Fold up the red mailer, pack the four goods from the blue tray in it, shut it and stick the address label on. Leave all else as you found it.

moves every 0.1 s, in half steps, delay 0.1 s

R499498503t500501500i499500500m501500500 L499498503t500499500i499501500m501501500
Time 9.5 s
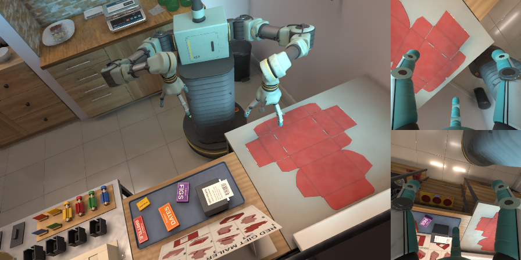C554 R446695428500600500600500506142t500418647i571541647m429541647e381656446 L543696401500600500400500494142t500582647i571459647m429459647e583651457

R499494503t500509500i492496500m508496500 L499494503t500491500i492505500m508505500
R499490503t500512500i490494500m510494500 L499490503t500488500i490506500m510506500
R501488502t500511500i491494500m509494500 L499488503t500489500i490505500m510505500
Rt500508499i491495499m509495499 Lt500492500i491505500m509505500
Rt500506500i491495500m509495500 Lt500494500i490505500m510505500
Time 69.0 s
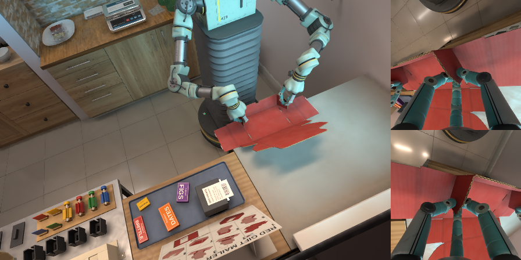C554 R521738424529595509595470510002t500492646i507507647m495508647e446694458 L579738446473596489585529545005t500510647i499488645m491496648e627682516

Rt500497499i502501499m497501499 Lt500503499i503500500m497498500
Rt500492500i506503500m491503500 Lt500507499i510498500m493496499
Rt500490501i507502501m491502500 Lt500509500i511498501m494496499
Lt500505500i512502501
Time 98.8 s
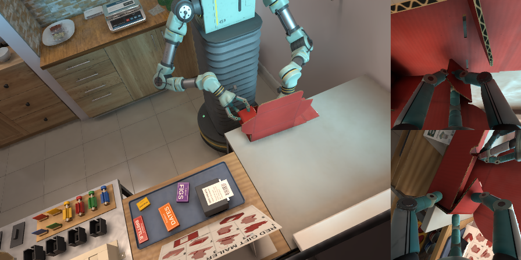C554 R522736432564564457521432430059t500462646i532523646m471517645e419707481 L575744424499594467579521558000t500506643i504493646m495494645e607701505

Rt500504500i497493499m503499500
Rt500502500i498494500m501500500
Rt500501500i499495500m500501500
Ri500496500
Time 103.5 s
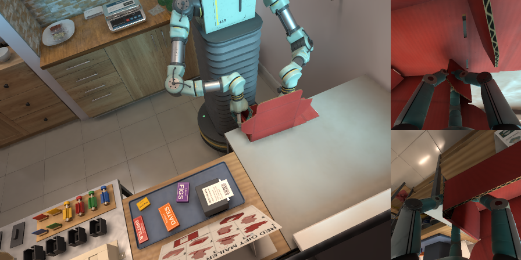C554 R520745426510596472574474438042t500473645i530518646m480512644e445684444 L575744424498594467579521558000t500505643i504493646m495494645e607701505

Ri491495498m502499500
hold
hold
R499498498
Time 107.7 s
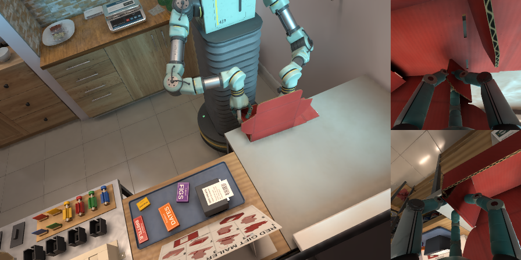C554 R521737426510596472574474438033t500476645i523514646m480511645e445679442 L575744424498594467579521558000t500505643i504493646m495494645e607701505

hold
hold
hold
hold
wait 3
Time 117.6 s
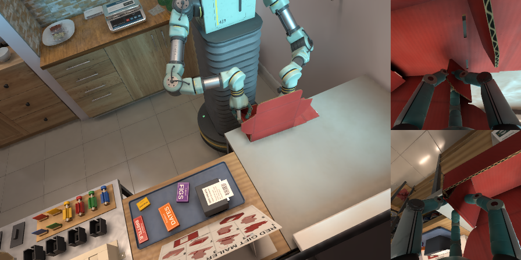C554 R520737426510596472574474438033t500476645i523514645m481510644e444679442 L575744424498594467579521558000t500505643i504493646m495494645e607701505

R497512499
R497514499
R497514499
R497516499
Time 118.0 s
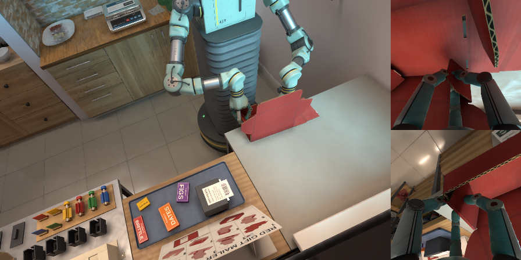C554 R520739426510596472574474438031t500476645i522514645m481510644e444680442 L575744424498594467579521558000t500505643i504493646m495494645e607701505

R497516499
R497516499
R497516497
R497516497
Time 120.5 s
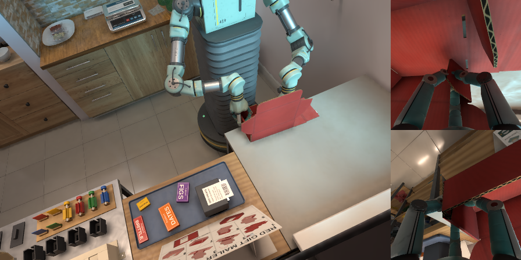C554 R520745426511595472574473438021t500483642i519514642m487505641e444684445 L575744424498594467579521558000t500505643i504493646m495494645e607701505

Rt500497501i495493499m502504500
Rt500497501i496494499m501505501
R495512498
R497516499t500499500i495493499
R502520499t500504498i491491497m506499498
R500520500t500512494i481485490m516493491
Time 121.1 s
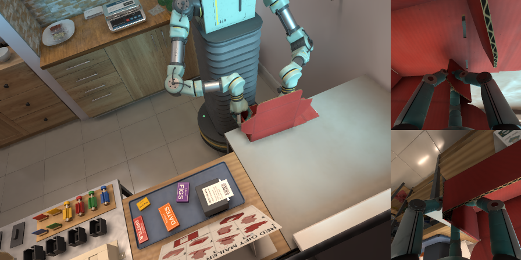C554 R521746426511595472574474438024t500480643i519515643m485506642e444684445 L575744424498594467579521558000t500505643i504493646m495494645e607701505

R497516499t500516492i475482486m521490487
R495514498m521492487
R493512499t500516493i475481486m520495489
R495508498i476480485m517499491
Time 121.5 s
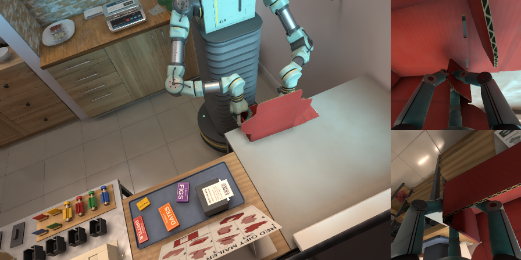C554 R520747426511595472574474438014t500485641i516514641m491499639e445685445 L575744424499594467579521558000t500505643i504493646m495494645e607701505

Rm516500492
R497506497
Rm516500491
R498504496i477479484m517501491
R498502496
hold
R499500498i477478484m517502491
R499498498m517503491
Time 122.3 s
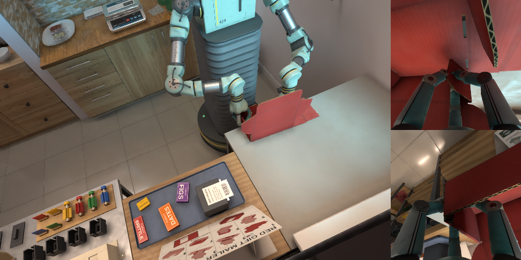C554 R520746426510596473574474438012t500487642i516514642m492499639e444685445 L575744424498594467579521558000t500505643i504493646m495494645e607701505

Ri477477483
R499496498m517504491
hold
R499494498m517505492
Ri476477482
Ri476476482
R502494499i475476481m517506491
Rt500511493m517506492
Rm517507492
hold
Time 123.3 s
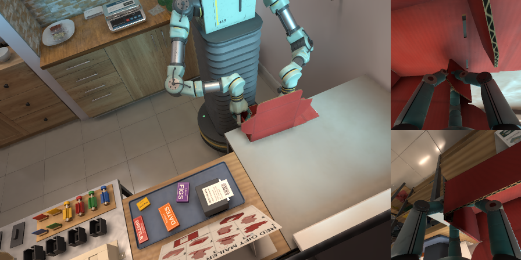C554 R520746426510596473574474438012t500488642i517513643m493499640e444684445 L575744424498594467579521558000t500505643i504492646m495494645e607701505

Ri475476480m517508492
Rt500509494i478477483m515510494
Rt500504498i484480489m509514499
Rt501501499i488482492m504515501
Rt501499500i491484494m501515502
Rt501498500i492487495m499514502
Rt501498501i492489496m499512502
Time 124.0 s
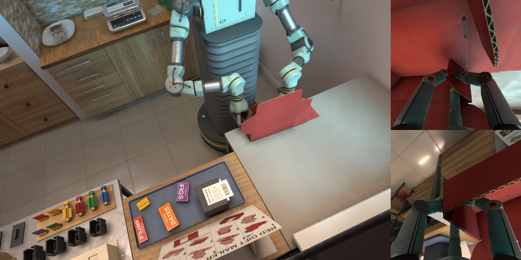C554 R520746426510596472574474438016t500485643i519512644m490502642e445684444 L575744424499594467579521558000t500505643i504493646m495494645e607701505

Ri490488494m502509501
Rt501503499i484486490m507505498
R498502501t501504498m508504497
R498510501t501503499m507504498
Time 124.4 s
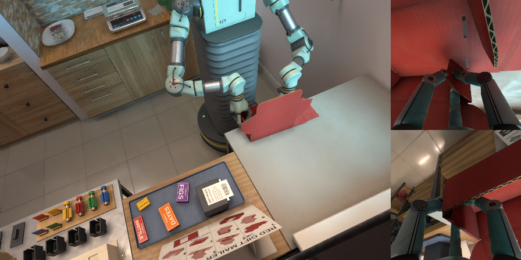C554 R520745426510596472574474438019t500484643i519512644m487506643e445684444 L575744424498594467579521558000t500505643i504493646m495494645e607701505

R498518501t501505498i482485489m510502496
R498518501t501512493i473481480m520496489
Rt501514492i472480478m522495487
R496514502t501515492i470480477m524494487
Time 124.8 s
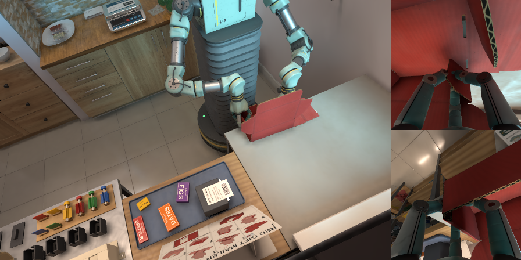C554 R520746425510595472574474438015t500487642i516511643m489505641e445684445 L575744424499594467579521558000t500505643i504493646m495494645e607701505

R496512500t501513494m522496488
Rt501512494i474480481
R497508499t501511494i474480481m520499488
R498506501t501511494
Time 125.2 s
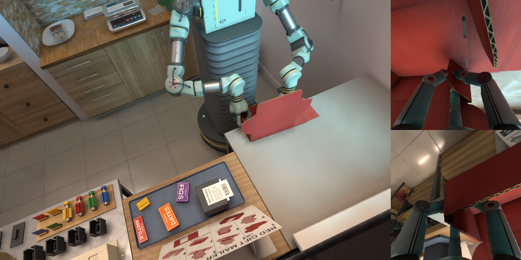C554 R520747426510595472574474438009t500490641i515512642m492501640e444685445 L575744424498594467579521558000t500505643i504493646m495494645e607701505

R498504501t501511494
hold
R500502500
R500500500
Rt501510495i473480480
R500498500
R500496500t501510495i472480479m520500489
hold
R500494500t501510494i472479478
Rt501511494
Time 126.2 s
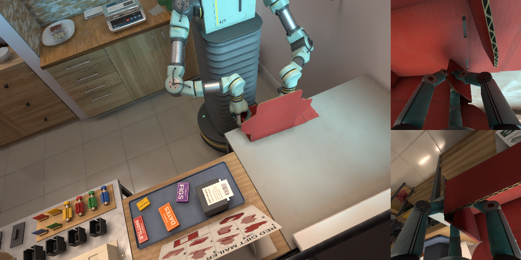C554 R520746426510596473574475438009t500489642i515511643m492501641e445684445 L575744424498594467579521558000t500505643i504492646m495494645e607701505

R502494499t501510494i472479477m520501488
Rt501510494
Rt501510494
R500494500t501510494i471479477
Rt501510495
Rt501510495m521502488
Rt501510494i472480477
Rt501508496i475482481m518504491
Rt501502499i481485487m512508496
Rt501498500i485487490m507509498
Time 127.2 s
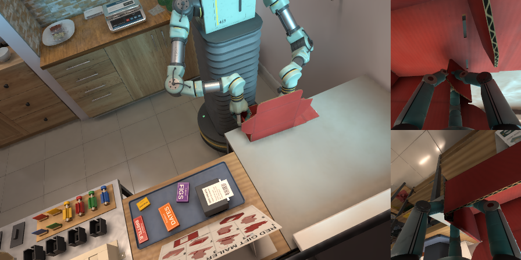C554 R520746426510596473574475438009t500489642i515511643m492501641e445684444 L575744424498594467579521558000t500505643i504492646m495494645e607701505

Rt501497501i488489493m504509500
R500496500t501496502i490492495m501509501
Rt501497502i491492496m501509501
Rt501498501i491493496
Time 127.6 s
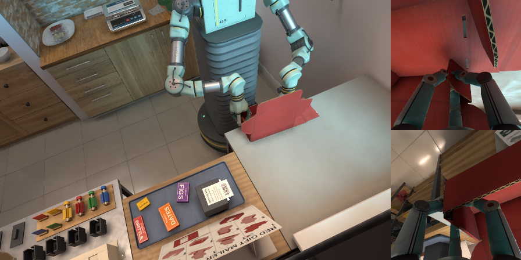C554 R520746426510596472574474438015t500485644i516511644m490503643e445684444 L575744424498594467579521558000t500505643i504492646m495494645e607701505

Rt501499500i492493495m501507500
R500500500t500501499i495495498m501501499
R500508500m501501499
R499518498t500504498i491493495m505499497
R497518499t500512494i480487488m515494491
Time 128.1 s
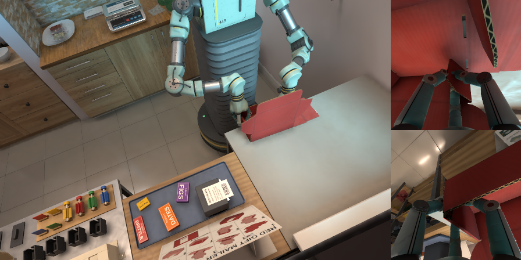C554 R520746426510596472574474438016t500484644i517512645m488504643e445684444 L575744424498594467579521558000t500505643i504493646m495494645e607701505

Rt500518489i473482481m523490484
hold
R497508499t500516491i476483483m520494487
R498506501t500515492m519495488
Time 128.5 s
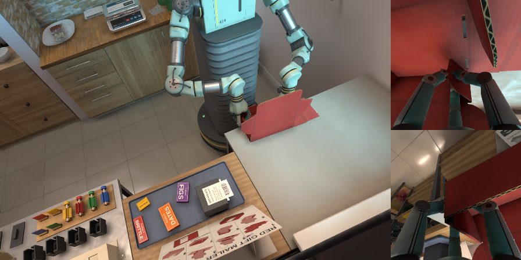C554 R520747425510595472574474438005t500490641i511509642m494499639e444685445 L575744424498594467579521558000t500505643i504493646m495494645e607701505

R498504501
Rm519493486
R500502500
R500500500
L501530506
R500498500
R500496500
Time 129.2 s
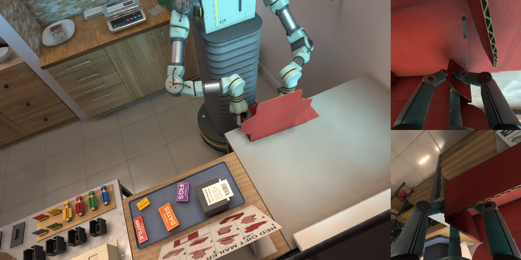C554 R520747426510596472574474438004t500490642i511509642m494500640e444685445 L575744424498594467579521558000t500505643i504492646m495494645e607701505

hold
R500494500
hold
R500492500
R502490499
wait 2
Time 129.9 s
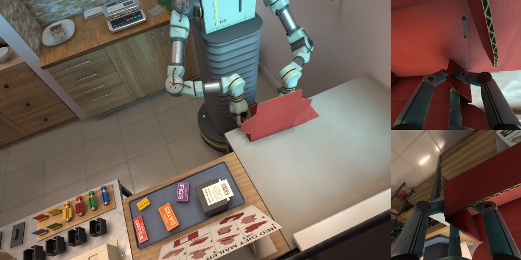C554 R520746426510596473574475438004t500490642i511509643m494499640e445684445 L575744424498594467579521558000t500505643i504492646m495494645e607701505

hold
R500494500
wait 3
R503504501
R503510503 L501528506
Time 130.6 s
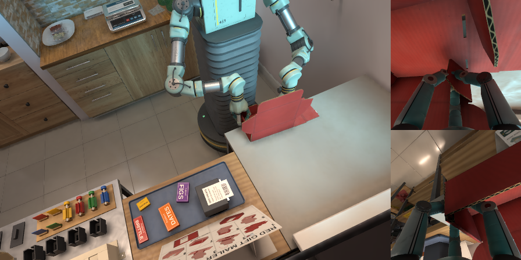C554 R520746426510596472574475438005t500490642i511509643m494499640e445684444 L575744424498594467579521558000t500505643i504492646m495494645e607701505

R505512502 L501516506
L501502506504502500500
L506494508504514498500
L514490511500530496500
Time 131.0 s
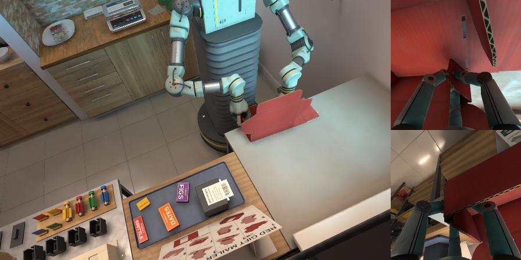C554 R520747425510596472574474438004t500490642i511508643m494499639e445685445 L575744425499595468579521558000t500506643i504493646m495494645e608700505

L527490517496556491500
L536490522493576488500t500483490i477516481m523516481
L537492521493576488500t500494497i491506495m509506495
L531494517494562492500t500501500i500499500m499500500
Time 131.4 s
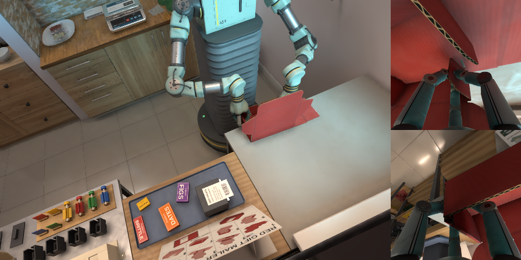C554 R521747425510596472574474438004t500490642i511508643m494499639e445685445 L578743426495595468591518538000t500507644i505494646m495495646e613699507

L518496512496538495500t500502500i501499500m498499500
Lt500503499i502499499m498499499
Lt500503499i503499499m497499499
L501496502t500510501i509497500m492497500
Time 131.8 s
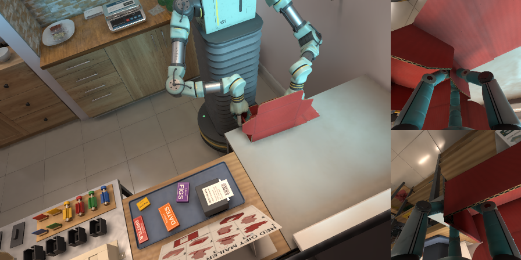C554 R521747425510596472574474438004t500490642i511508643m494499640e445685445 L582743428490594467598515512005t500510644i507492647m492493646e618696511

L502490504t500510502i509498500m492497500
L503476507t500508502m493498501
L506448519i504500500e518484501
L508420527t500497501i497503500m502502501
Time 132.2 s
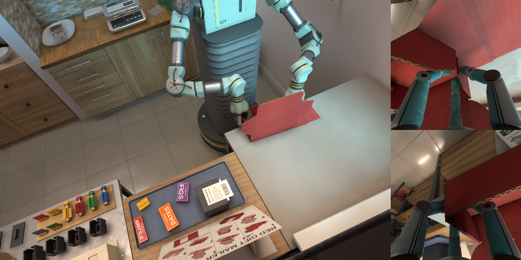C554 R521747425510596472574474438004t500490642i511509643m494499639e445685445 L582741429490594467598515511021t500520646i515490646m485490646e619696511

L502410530501498502500m504503500
L488414523503494507500t500496500
L450432500508484518500t500495500i496503500m505503500
R498504505 L408448475514472531500t500495500i496503500m504503500
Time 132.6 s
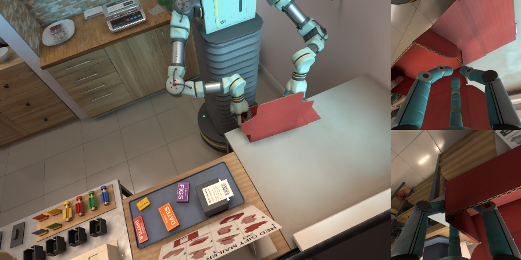C554 R521747425510595472574474438004t500490642i511509643m494499640e445685445 L583730432489594467598516512015t500517647i513492646m487492647e624691511

L373460455518460542500t500495500i496502500m504503500e433494420
Ri478483482 L353462444522454550500t500495500i495502500m505503500e416500417
L346462441521450554500t500495500i495502500m505502500e407504421
L342462442521450554500t500495500i495503500m505502500e403504427
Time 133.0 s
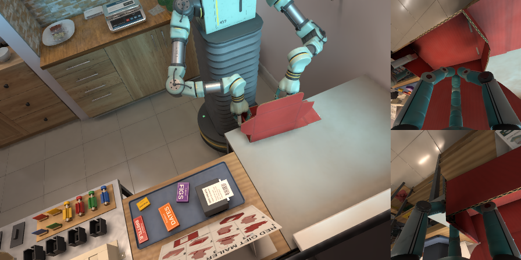C554 R521747425510596472574474438004t500490642i511509643m494499639e445685445 L569723428479593471592529527006t500512647i509495647m491495647e616689500

L344464442521450554500t500495500e398506435
L347468444521452552500t500496498i495503497m506503497e398510446
L370490452517460543500t500495498i493504496m508504496e405516463
L401516462511472530500e417524479
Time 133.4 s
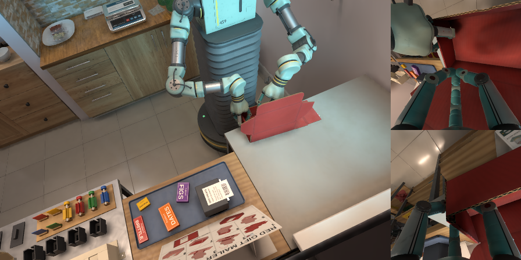C554 R521747425510596472574474438004t500490642i511509643m494499639e445685445 L542717418458587474566549557000t500508647i507496648m493496648e601690490

L432544473505484517500t500495498
L454558481m507504496
L474548490
hold
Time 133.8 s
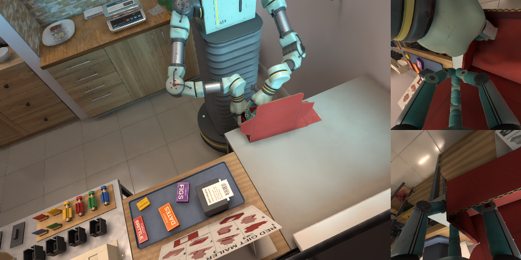C554 R521747425510595472574474438004t500490642i511509643m494499639e445685445 L528722412450582473552553567000t500508647i506496648m494496648e590693488

L496512500
hold
hold
Lm506504496
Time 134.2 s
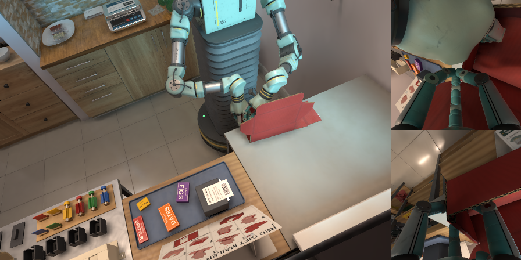C554 R521747425510595472574474438004t500490642i511509643m494499639e445685445 L526726412450582472551554567000t500508647i506496648m494497648e588695488

Ri478482482 L499498503500502500500
L496506500500510500500
L491514500501518502500i494504496
L491520500500518500500
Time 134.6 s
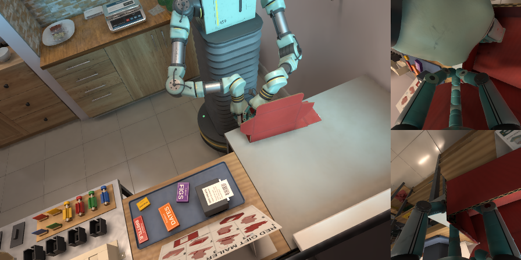C554 R521747425510595472574474438004t500490642i511509643m494499639e445685445 L526726411449582473553554566000t500508647i506496648m494497648e587695488

L494524501
L498524501500506500500t500496498
L501524502
L501524502
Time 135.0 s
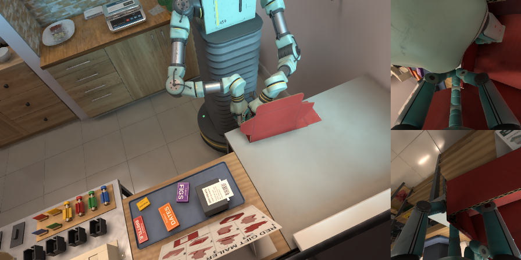C554 R521747425510595472574474438004t500490642i511509643m494499639e445685445 L525730411447582477557554562000t500507647i506496647m494497648e586695487

L501526502t500488493i483511488m517511488
L503526501t500480486i472518476m528517475
Lt500477482i468521468m533521467
Lt500479484i469521469m532520468
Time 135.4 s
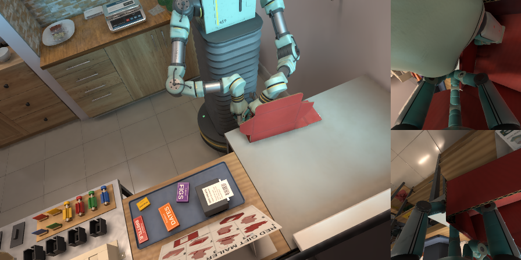C554 R521747425510595472574474438004t500490642i511509643m494499640e445685445 L524732411447582477557554562000t500502644i505494647m495495647e585695488

Lt500481485i469520469m531520469
Lt500487490i475517478m525517477
L503514503t500493494i482513485m518513485
Lt500499499i490508493m510508493
Ri479481482 Lt500492494i480513484m520513484
Lt500484487i471519472m530518471
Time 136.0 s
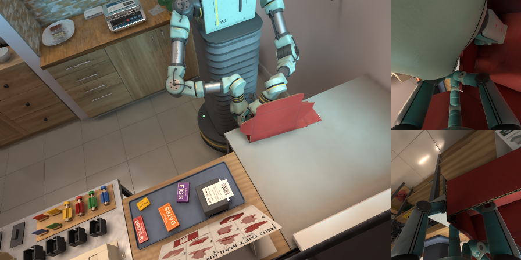C554 R521747425510595472574474438004t500490642i511509643m494499639e445685445 L524732411447581477557555562000t500502642i506494646m494494647e585696488

Lt500484486i471518471
Lt500485487
Lt500491492i478515480m523514480
Rt500513492i480485485m517494488 Lt500514505i506499502m495499502
Rt500506497i492492495m507498496 Lt500515505i506499503m495499503
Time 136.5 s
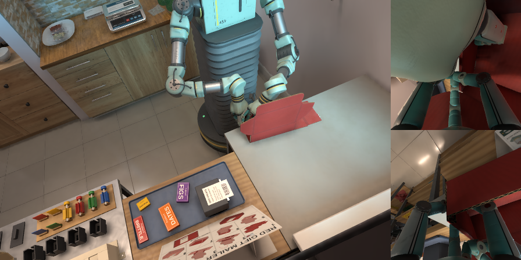C554 R521747425510595472574474438004t500490642i511509643m494499639e445685445 L524733411447582477557554562000t500501639i505494645m495494645e584696488

Rt500499500i500500501m499500500 Lt500515506i506499503m495499503
Rt500498500i501500500m499501500 Lt500516506i502500501m497500501
Rt500499500 Lt500515507i499501500m501501500
Lt500514508i497502500m502502500
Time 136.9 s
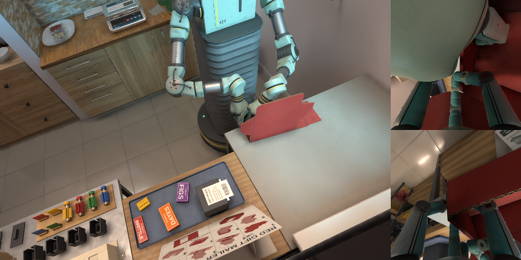C554 R521747425510596472574474438008t500488642i512510644m492499640e445685445 L524733411447581477557554562003t500504638i511493648m490493648e584696488

Lt500515507i497502497m503502497
L507500506t500505503i484510488m516510487
L507490506t500495498i474516477m527516476
Ri498498499 L507478506t500492495i472516474m529517473
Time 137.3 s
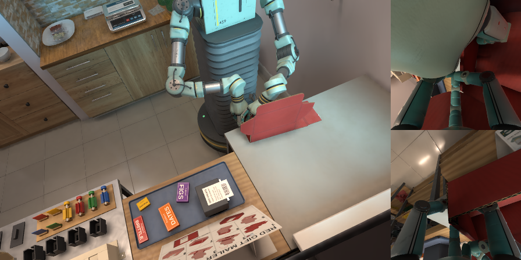C554 R521747425510596472574474438009t500488642i513511644m492500640e445685445 L524733411447582477557554562000t500504637i507496645m494496645e584696488

Ri498497499 L506468504t500492496i475514477m526515476
L502460504t500498499i481510485m519511485
Ri498497499 L502460504t500504503i489506492m512507492
L499470503t500510505i497502498m504502498
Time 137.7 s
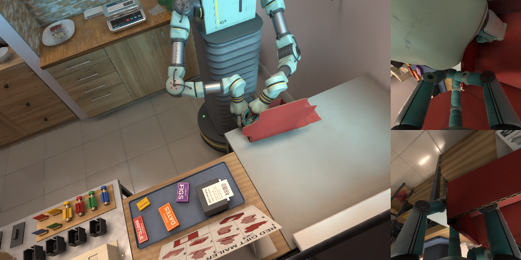C554 R521748425510596473574475438009t500488643i513510643m492500640e445685445 L525729411447582477557554562000t500505638i506498644m495498644e586695487

Rm501499500 L501480502t500513506i502498501m499498501
Ri497497498
Rt500501499 Lt500503502i498499499m502500499
Lt500488495i485507489m515508489
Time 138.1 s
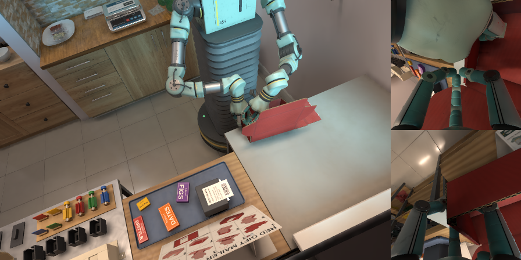C554 R521748426510596473574475438009t500488643i513510643m492500640e445685445 L525726411448582477557554562004t500515643i508498645m494498645e587693486

Lt500478488i475514478m525514477
Rt500502499m501500499 Lt500479488i474513476m525513475
Lt500488493i480509484m520509483
Lt500494497i487505491m513506490
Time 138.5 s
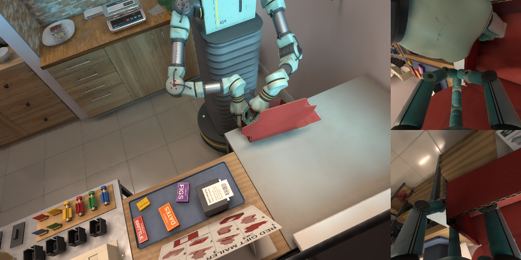C554 R520748426510596473574475438008t500488642i512510643m492499640e445685445 L525726411447582477557554562000t500510641i506500642m496500642e587693486

R500498504 Lt500501501i495501498m505502497
Rt500502499 Lt500507503i503497502m497497502
Ri497497498 Lt500507503i504496503m496497502
Rm502500499
Rt500503499 Lt500495498i492504495m508504495
